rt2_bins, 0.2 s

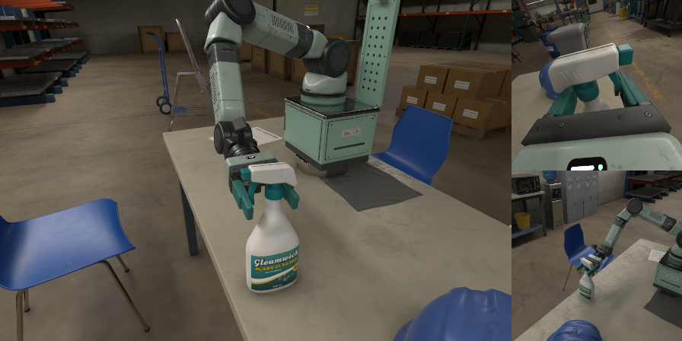R 420 441 203, 3 98 -21, 100 -3 0, 73. Camera 608 828 481, -34 -83 -45, -92 39 -1

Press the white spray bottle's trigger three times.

0 129 128 128 128 128 128 49
